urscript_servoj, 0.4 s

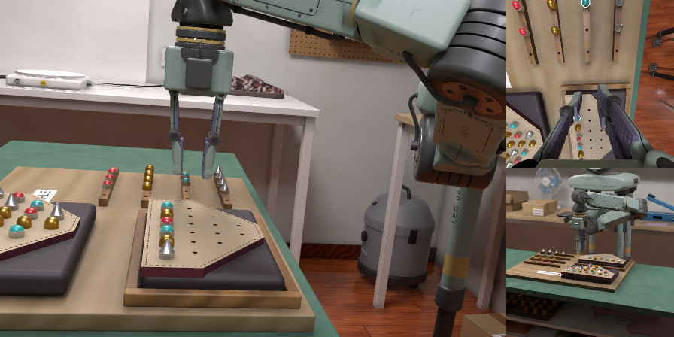R joints -70 111 69 112 63 100 45, 629 61 103, 0 0 -100, -100 5 0, 26. Torso joints 552. Camera 671 789 258, -16 -96 -21, -99 15 9
servoj([-1.2179, 1.9321, 1.2098, 1.9467, 1.0954, 1.7524, 0.7775])
rq_move(200)
set_torso([0.552])

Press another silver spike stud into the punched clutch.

servoj([-1.1254, 1.9726, 1.1686, 2.0866, 1.0167, 1.6931, 0.5370])
